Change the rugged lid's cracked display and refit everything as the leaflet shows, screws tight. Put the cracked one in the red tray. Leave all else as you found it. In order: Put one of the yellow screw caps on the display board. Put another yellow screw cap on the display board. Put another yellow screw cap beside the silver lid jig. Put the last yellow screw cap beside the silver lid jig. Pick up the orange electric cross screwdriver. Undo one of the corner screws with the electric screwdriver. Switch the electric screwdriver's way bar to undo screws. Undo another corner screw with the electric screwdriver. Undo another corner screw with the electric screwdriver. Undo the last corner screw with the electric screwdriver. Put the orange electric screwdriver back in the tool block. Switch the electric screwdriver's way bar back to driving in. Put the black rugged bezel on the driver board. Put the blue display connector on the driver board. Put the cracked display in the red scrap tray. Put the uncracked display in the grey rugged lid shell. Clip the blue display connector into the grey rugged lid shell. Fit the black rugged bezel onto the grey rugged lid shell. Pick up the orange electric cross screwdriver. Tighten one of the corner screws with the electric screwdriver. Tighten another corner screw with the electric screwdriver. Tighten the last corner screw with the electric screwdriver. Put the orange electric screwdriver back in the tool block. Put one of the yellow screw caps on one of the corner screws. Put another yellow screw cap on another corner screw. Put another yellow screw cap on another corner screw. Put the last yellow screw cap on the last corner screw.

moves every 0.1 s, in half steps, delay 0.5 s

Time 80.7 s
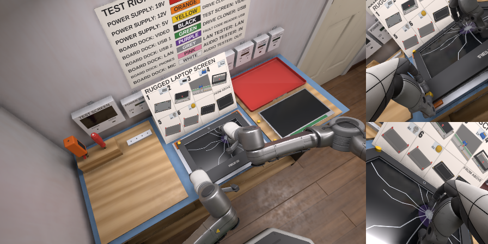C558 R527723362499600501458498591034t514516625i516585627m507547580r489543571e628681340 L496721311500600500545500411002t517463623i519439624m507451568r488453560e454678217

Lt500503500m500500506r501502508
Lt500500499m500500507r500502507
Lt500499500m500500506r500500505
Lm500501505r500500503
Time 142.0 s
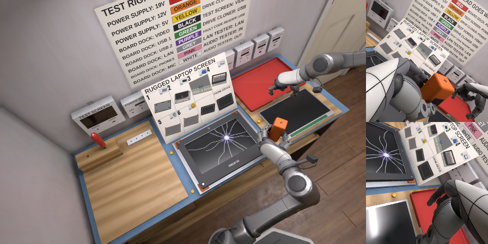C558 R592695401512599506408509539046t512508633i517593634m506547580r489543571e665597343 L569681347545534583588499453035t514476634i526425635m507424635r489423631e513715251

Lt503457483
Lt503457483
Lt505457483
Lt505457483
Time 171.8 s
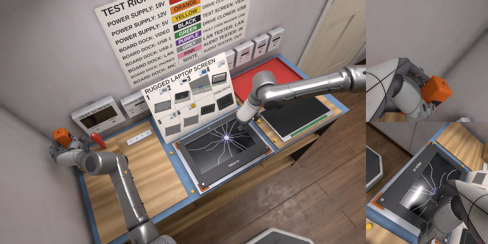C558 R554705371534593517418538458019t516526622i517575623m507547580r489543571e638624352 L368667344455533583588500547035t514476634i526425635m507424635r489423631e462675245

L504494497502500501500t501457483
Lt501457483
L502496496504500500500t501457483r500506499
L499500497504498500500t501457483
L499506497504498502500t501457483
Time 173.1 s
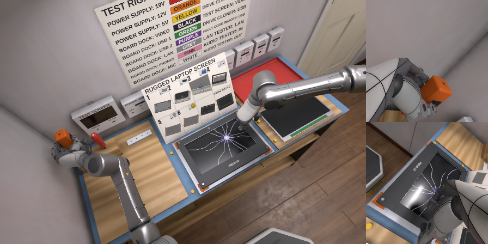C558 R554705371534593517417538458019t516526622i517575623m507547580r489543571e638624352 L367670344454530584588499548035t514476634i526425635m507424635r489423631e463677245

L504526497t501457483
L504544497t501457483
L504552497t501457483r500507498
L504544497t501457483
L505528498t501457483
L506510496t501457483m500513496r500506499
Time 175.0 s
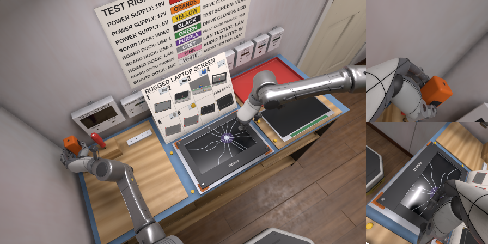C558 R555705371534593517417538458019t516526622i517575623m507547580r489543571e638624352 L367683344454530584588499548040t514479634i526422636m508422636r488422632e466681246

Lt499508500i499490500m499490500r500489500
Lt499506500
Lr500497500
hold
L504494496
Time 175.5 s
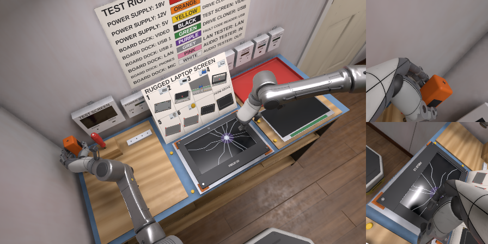C558 R555705371534593517417538458019t516526622i517575623m507547580r489543571e638624352 L367684344454530584588499548054t513485634i525415635m507415635r488414632e466681246

L508492488
L513490478e493508479
L521486468e490516462
L526480457
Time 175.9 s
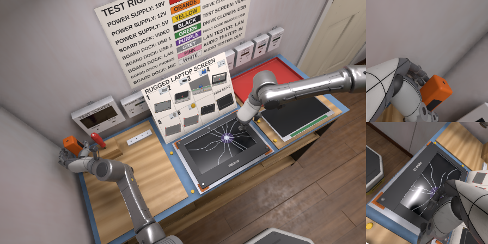C558 R555705371534593517417538458019t516526622i517575623m507547580r489543571e638624352 L367684344454530584588499548069t512492634i525407636m506406636r488405632e466681246

L527478451
L528480454
L522484464
L517488475
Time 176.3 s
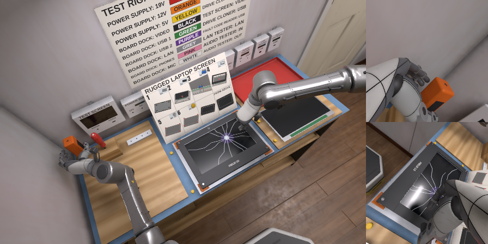C558 R555705371534593517417538458019t516526622i517575623m507547580r489543571e638624352 L370682340454530584588499548069t512492634i525407636m506406636r488405632e465684240

L509492487
hold
hold
hold
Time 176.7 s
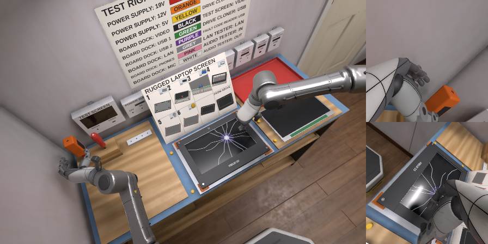C558 R555705371534593517417538458019t516526622i517575623m507547580r489543571e638624352 L375679331454530584588499548069t512492634i525407636m506406636r488405632e463689229

hold
hold
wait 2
Li500499500m500501500
Lt499504501i498494501m499513496r500508499
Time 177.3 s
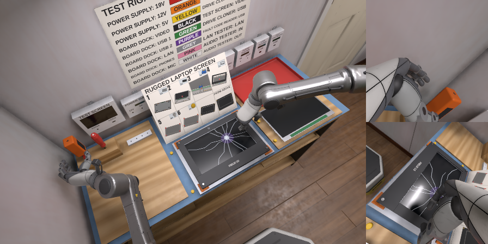C558 R555705371534593517417538458019t516526622i517575623m507547580r489543571e638624352 L375678329454530584588499548069t512492634i525407636m506406636r488405632e463690227

Lt498511501i495487500m499537478r499531489
Lt498515500i493485499m500542458r500548463
Lt498513498i494489498m501528457r501539446
Lr502516456
Lm501503490
Lt500501500m500501494r500499494
Lm500500495r500500498
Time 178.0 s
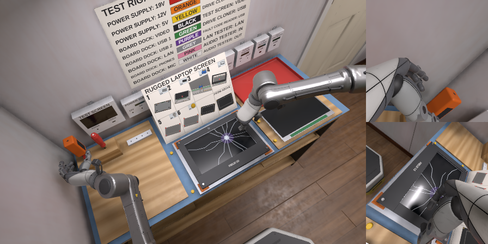C558 R555705371534593517417538458019t516526622i517575623m507547580r489543571e638624352 L375678329454530584588499548068t510503635i520393636m505444611r488440616e463690227

R503502499 L509498500497502501500t501493501i500503500
R503510499 L523500503495506502500t502489501i500506501
R505524498 L544502506489512504500t502488500i500508500e496502482
R507538499e491520500 L567506509481520506500t502490500i500505499e494504472
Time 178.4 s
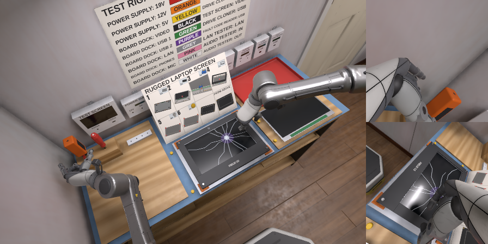C558 R555705371534593517417538458019t516526622i517575623m507547580r489543571e638624352 L375678329454530584588499548072t509510633i517390635m507454584r489456572e463690227

R506538501 L583508513476524508500t502490497i500504498e494504468
R504528500 L591508515474526507500t502490494i499505499e494500472
R503516499 L593510515473528509500i500507496e492496476
L594510518473528509500t501496495i500509493e490492479
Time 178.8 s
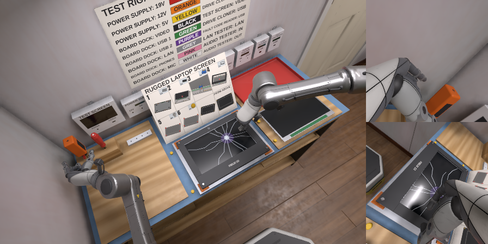C558 R555707371534593517417538458019t516526622i517575623m507547580r489543571e638625352 L380679330458533584590502544057t510499634i517399637m506453580r489456571e463691225

L594510518474528507500t501498497i500505495e489490486
L594508518474528507500i500504495e488486492
L594510518473528509500t500492500i500508500m500500499r500500499e488484496
L594510518473528509500t500501500i500500499m500499500r500501500e489482504
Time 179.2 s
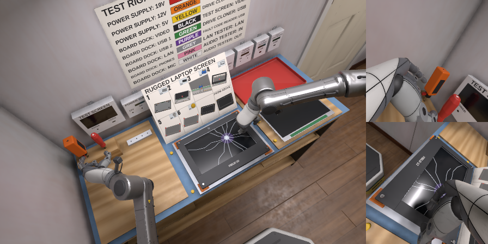C558 R555714371534593517418538458019t516526622i517575623m507547580r489543571e637628352 L398682333470546584596514526040t513487629i516407635m506453580r489456571e461691218

L594510518472528506500t499498501i500503499r500500499e490480511
L594508518472528506500t500489499i501512496m500500497r500499498e492480516
L594508518474528507500t500500499i500499500m500501500r500499500e493480523
L594508518474528507500t499505499i499494500m500500501r500500501e493480528
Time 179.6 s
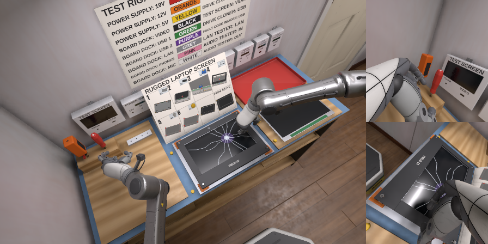C558 R555714371534593517417538458019t516526622i517575623m507547580r489543571e637628352 L416685336481558579597522507034t514484626i516414628m506453580r489456571e460690215

L594510518473526509500m500500502e495480536
L596510519473526509500i500497499e499480542
L596510519472528506500e502480546
L594510518472528506500e503480551
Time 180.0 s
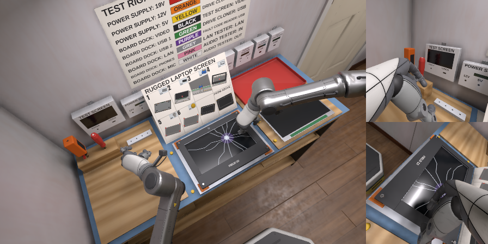C558 R555714371534593517417538458019t516526622i517575623m507547580r489543571e637628352 L438688340493574567594527480022t515476626i517423626m506453578r489456570e458685217

L593510520474528507500e508480555
L595510521473528509500e512482560
L596510519473526509500e517484564
L596510519474526507500e519482568
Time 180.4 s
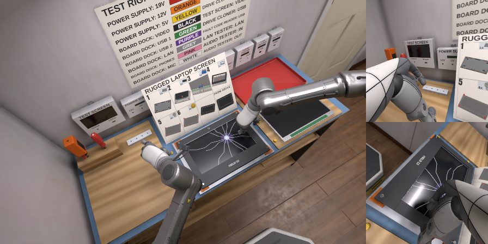C558 R555714371534593517417538458019t516526622i517575623m507547580r489543571e637628352 L458692344499585552587527458034t514484626i516414626m506453580r489456571e457682224

L596510519474526507500e523480570
L594510518474526507500
L594516518474526507500
L595524521472526506500
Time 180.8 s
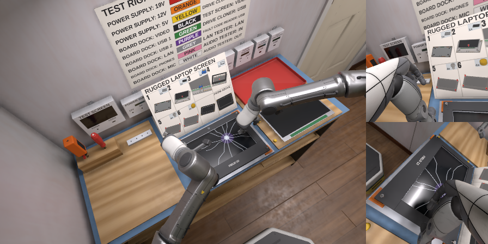C558 R555714371534593517417538458019t516526622i517575623m507547580r489543571e637628352 L478695348502594535575522437035t514484625i516414626m506453580r489456571e459678236

L583544517477524506500
L562570511484518505500e534514535
L536576505489510504500
L513560500
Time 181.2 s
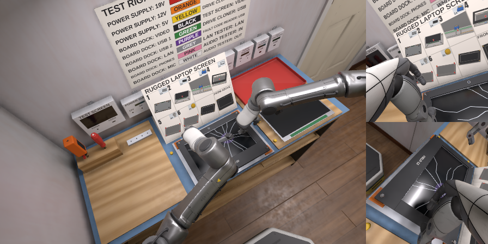C558 R555714372534593517417538458019t516526622i517575623m507547580r489543571e637628352 L497699351502599516560512421035t514484625i516414626m506453580r489456571e465675250

L504536497
L499514497
hold
hold
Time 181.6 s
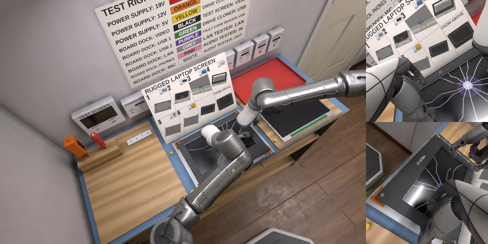C558 R555714372534593517417538458019t516526622i517575623m507547580r489543571e637628352 L511712354499600502549502413035t514484625i516414626m506453580r489456571e472677259

L501498498
hold
hold
R497500496 L499500497
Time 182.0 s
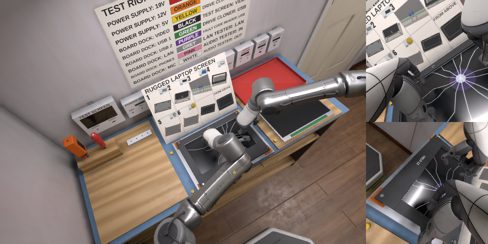C558 R555714372534593517417538458019t516526622i517575623m507547580r489543571e637628352 L511717354499600502549502413035t514484625i516414626m506453580r489456571e473679258

hold
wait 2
R504506500 L501508498
R507518499 L499520497
R509530500 L502530496
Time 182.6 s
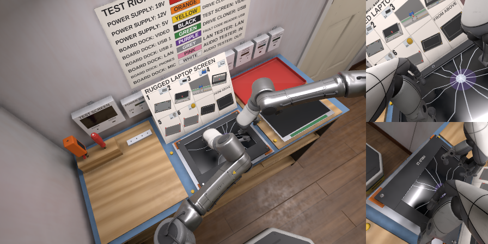C558 R555714371534593517417538458019t516526622i517575623m507547580r489543571e636628352 L511717354499600502549502413035t514484625i516414626m506453580r489456571e473680258

R508534502 L502532496
R504528500 L501524498
R504518497 L501514498
R506508501 L502512496t500499500
R511504505 L501510498
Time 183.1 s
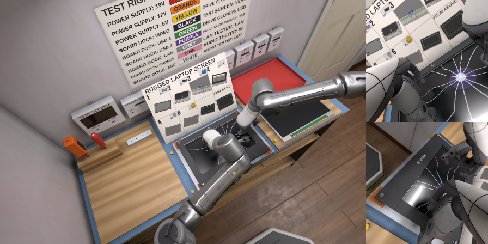C558 R556717371534593517417538458019t516526622i517575623m507547580r489543571e637631352 L511720354499600502549502413035t514484625i516414626m506453580r489456571e474682257

R516502508
R517502506
R513502505i500500501 Lt500499502
hold
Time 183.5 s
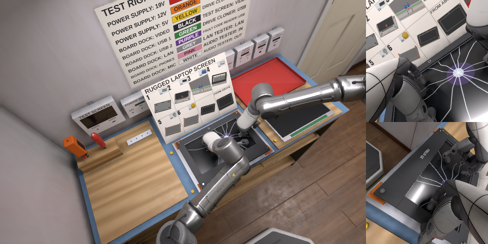C558 R557722372534593517417538458019t516526622i517575623m507547580r489543571e637633352 L511723353499600502549502413035t514485625i516414626m506453580r489456571e474683256

Ri500497501 Li500500501
Ri500496501 L501510498502500501500
Lt500499502
R507504504i500495500
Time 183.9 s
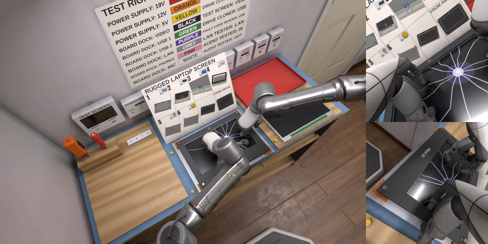C558 R559722373533593517417537458020t516526622i517578623m507547580r489543571e639634352 L511724353499600502549502413034t514485624i516415626m506453580r489456571e474683256

R507502504 Li500500499
Ri501494500
R508500502
R508498502i501493499 Lt500500502
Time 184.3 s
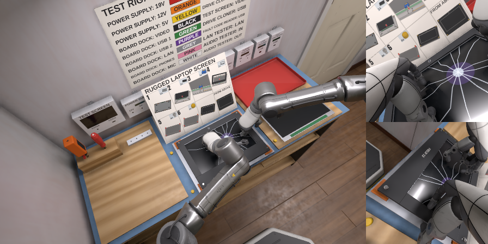C558 R559722373533593517417537458020t516526622i517578624m507547580r489543571e639634352 L511723353500600502549502413034t514484625i516414627m506453580r489456571e474683256

Ri501492499
R505498503i501491498
R505496503
Ri501490498
R505494503i501489497
Ri502488497
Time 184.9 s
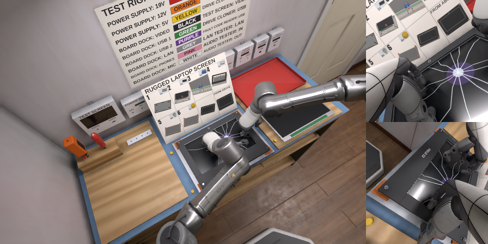C558 R559721373533593517417537458020t516526622i517579625m507547580r489543571e639633352 L511723353500600502549502413034t514484625i516414626m506453580r489456571e474683256

R505492503i502487496
hold
R505490503i502486495
hold
Ri502487495
R507498504
Ri502487496
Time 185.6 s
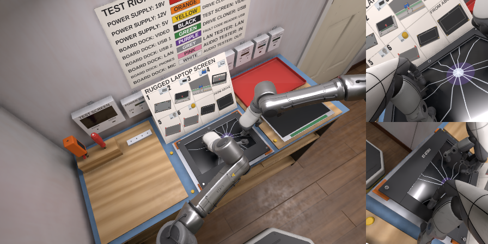C558 R559720373534593517417538458020t516526622i517578624m507547580r489543571e639633352 L511723353500600502549502413034t514484625i516414626m506453580r489456571e474683256

Ri502487496
Rt500498500i502489497 Lt500501503i500498502
R507504504t499494500i501493497 Lt499506506i500495505
R507508504t498491502i500498500e494500499 Lt498509508i500493508
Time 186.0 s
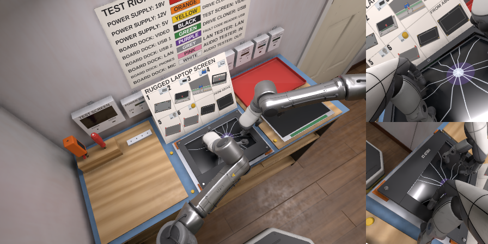C558 R559719373533593517417537458019t516526622i517576623m507547580r489543571e639632352 L511723353500600502549502413034t514484625i516414626m506453580r489456571e474683256

R505510503t498489505i500502505 Li500491507e499502497
R500506500t498490508i500507510 L500520496t497514504i500490504
R493502496t497489509i500510512 Lt497518501i500490501
R490504493t498491506i500517509 Lt496524500i500490500
R488502492t498490502i500525505 L501520494t495530499i500491499
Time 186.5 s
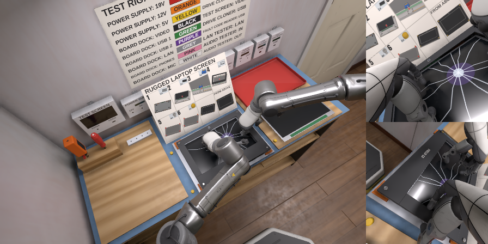C558 R559720373534593517417537458023t515523622i517577623m507547580r489543571e639632352 L511723354500600502549502413036t513484628i516410630m506453580r489456571e474683257

R488498492t498492501i500533501 L501516494t495529498i500494499
R494488495t498489500i500538497 L500510496t497519496
R502478496500502500500t498489499i500539493 L499496497t499508497
R506470501499512502500i501530491 L499488497t500502499i501498500
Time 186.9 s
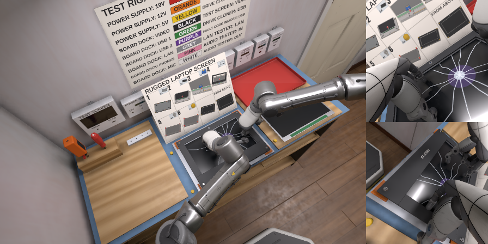C558 R558719372533593517417537458037t512508633i518576634m507547580r489543571e637631352 L511721354500600502549501413044t513485633i516396636m506453580r489456571e474681257

R509460504499524506500i500509497 L497480496t500497501
R510466503497530510500i499496502 L496472494503500499500t501493503
R510480503496532512500t500499500i498491504 L496468491t501493503
R507492504495534511500 L493468492501500498500
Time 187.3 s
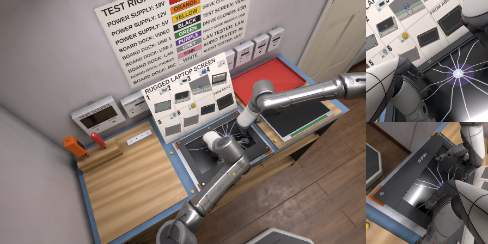C558 R556716372533593516417537458063t510496634i518602637m507547580r489543571e638629352 L511722353499600502549502413079t508517631i516389635m506453580r489456571e474682257

R505498503495534511500 L490470493500500496500
R505500503495534511500 L483476489501500494500
R507500504496534512500e523496498 L477484484503500495500
R508500502496534512500e521498499 L472490479504500493500
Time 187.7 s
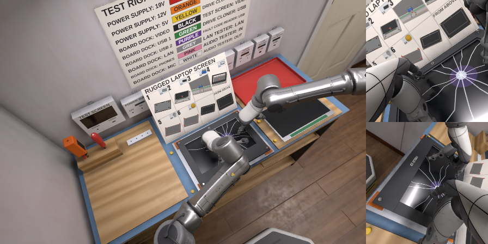C558 R557710373530595509409532473076t509490633i517617633m507547580r489543571e644626352 L510718353499600503549503413076t508513632i517388634m506453580r489456571e472680256

R506498501496534512500 L469494478504500491500
R508500502496534512500 L466498478504500491500
R508502502496532512500 L466498478504498491500
R508502502495532511500 L466498478504498491500e477496461
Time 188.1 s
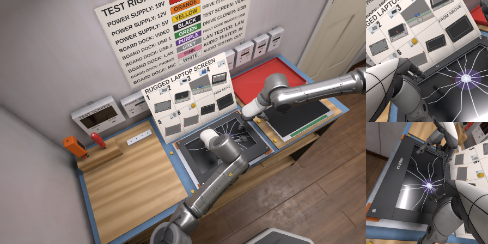C558 R558710373525597500403525493074t509490633i516612634m507547580r489543571e649626352 L508713352502600503549502413074t509510633i517387634m506453580r489456571e470679254

R508502502495534511500 L467498477504500491500
R508502502496534512500 L467500477504500491500
R506502501496534512500 L467500477504500491500
R508502502496534512500 L467498477503500490500
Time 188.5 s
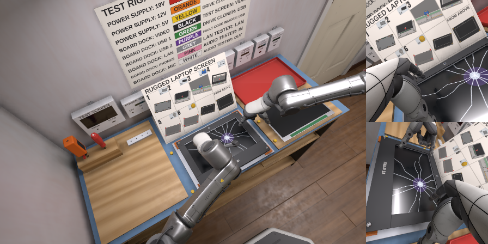C558 R559710374514599491403516520074t509490633i516612634m507547580r489543571e657626351 L501712347509599507549502413074t509510633i517387634m506453580r489456571e464679244

R508502502496534512500 L466498478503500490500
R508502502496534512500 L468500479504500491500
R508502502496534512500 L470500480504500491500
R507502499495534511500e518534496 L468498479504500491500
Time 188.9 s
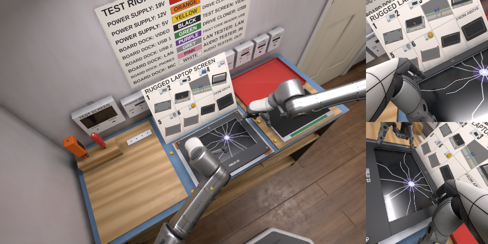C558 R560711374504599485410510542074t509490633i516612634m507547580r489543571e663629350 L494712343515598510550501413074t509510633i517387634m506453580r489456571e459678235

R507502499495534511500 L470498480504500491500e488494467
R506502501496534512500 L476500481504498493500e492492471
R508500502496534512500 L480498486503498495500
R509504500496532512500 L486502488502500496500
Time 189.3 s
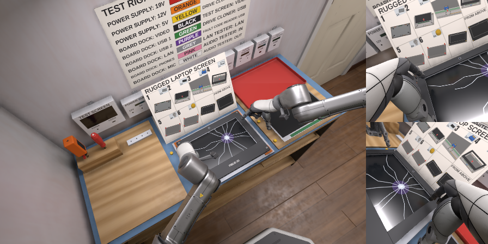C558 R561711375493598483421505561074t509490633i516612634m507547580r489543571e668634350 L488712339521597512549500413074t509510633i517387634m506453580r489456571e457678229

R507502499496530512500 L488498492
R504502500496524507500 L488498492501500498500
R503502499497516505500 L490498493502500496500
L494498495
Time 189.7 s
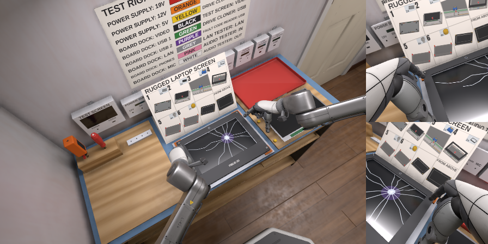C558 R562711376479596483441501581074t509490633i516612634m507547580r489543571e674642348 L481712335527595515550500413074t509510633i517387634m506453580r489456571e454677220

hold
hold
R503498499
hold
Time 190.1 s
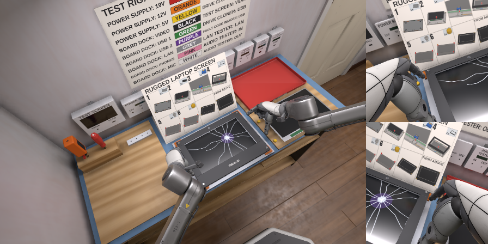C558 R562712376470594485458501591074t509490633i516612634m507547580r489543571e676648346 L479712334529594516550500413074t509510633i517387634m506453580r489456571e453676217

hold
R501512498 L504512497
R503526499 L504526496
R504540500 L504540496500498500500
R502542501 L505542498
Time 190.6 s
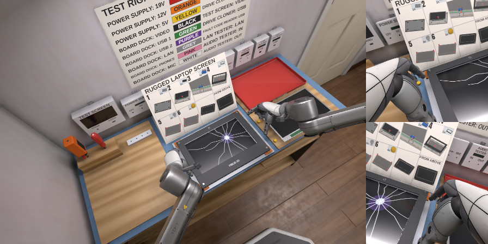C558 R563712376469594486460501591074t509490633i516612634m507547580r489543571e676648346 L478712333530594517550499413074t509510633i517387634m506453580r489456571e453676217

R503538499 L504536497
R501524498e494516499 L503524499
R495512493e487508503 L508512502
R487502491 L513502505
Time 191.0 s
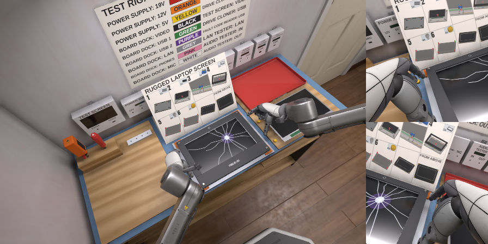C558 R563716376469594486459501591074t509490633i516612634m507547580r489543571e676652346 L479716333530594516550499413074t509510633i517387634m506453580r489456571e454679216

R485498490 L517498506
R487498491 L517498506
R487498491 L517498506
R485498490 L519498507i501501500
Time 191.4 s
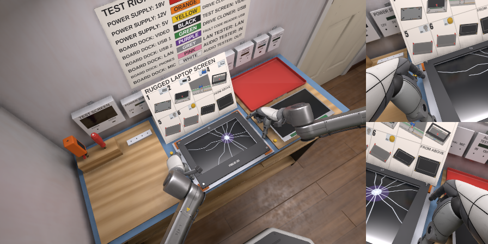C558 R563723377469594486459501591074t509490633i516612634m507547580r489543571e675655345 L479723333530594517550499414074t509510633i517387634m506453580r489456571e456683216

R488496489499500502500t500502501 L519496507
Ri503500500 Lt500497501
R488494489t500504501i504500500 L518494505i503500501
R488494489496502503500i505500500 L518492505499496497500t501496502i504500501
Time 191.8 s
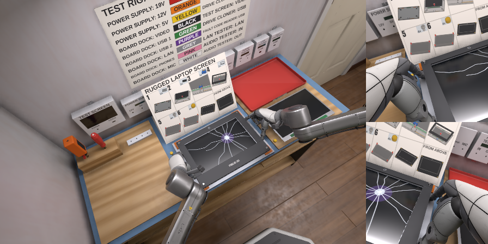C558 R561723376470594486459500591075t509488633i515612634m507547580r489543571e673656346 L481723334529594516550499413075t509511633i515387634m506453580r489456571e456683217

R488494489 L518490505i505500500
R488492489t501504501i506500501 L518490505499496497500t501495501i505500500
L518490505t501495502i506501501
R488490489496504503500t501505502i507499501 L518490505t501495502i506503502
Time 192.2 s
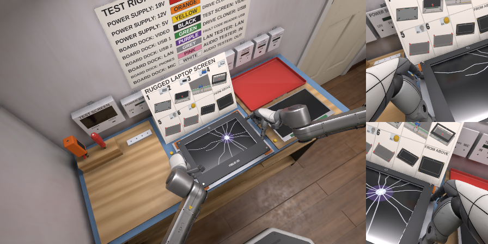C558 R560723376470594486458500591075t508488632i513612634m507547580r489543571e673656346 L481723334529594516549500413076t508513632i514388634m506453580r489456571e456683218

R488488489i507498501 L518490505499498497500t501495502i506505502
Ri507496502 L518490505i506507503
R485486490i506495502 L518492505t501494502i506508503
R485484490i506493503 L518492505i506509503
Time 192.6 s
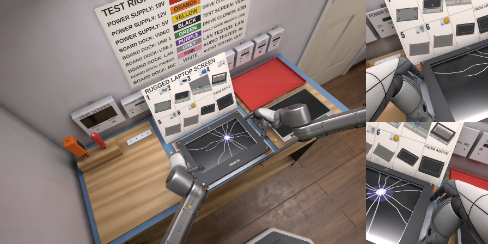C558 R560723376470594485458501591075t509489632i514613633m507547580r489543571e673655346 L481722334529595515549498413075t509512632i515388633m506453580r489456571e456682218

R486488488i507492503 L518492505i506509503
R486488488i507491503 L518492505501498498500
Rt501506502i507491503 L518492505t501492502i507509502
R485488486i506490503 L518492505i507509502
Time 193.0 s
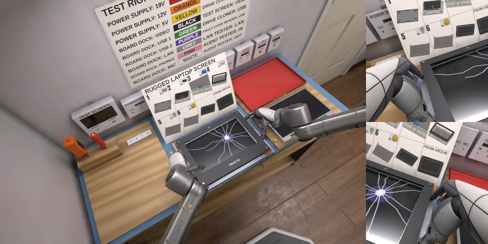C558 R561722376470594484459502591074t509489633i516612634m507547580r489543571e673654346 L481720334529595514549498413074t509511633i515388634m506453580r489456571e456681219

R485488486t501508502 Lt501491503
R485488486i506490503 L518494505t501490503i507509503
Rt501509503 Lt501489503i507510503
R484494487i507490503 L517494506t501488503
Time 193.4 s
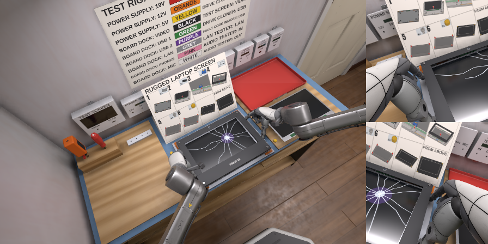C558 R561721376470594484459503591074t508488632i516609635m507547580r489543571e673654346 L481719334529595514550497414074t508513632i515391635m506453580r489456571e455681219

Rt501510503
Rt501511503i507491502 Lt502488504i508510503
R485496486 L518498505
Rt501511503 Lt502487504
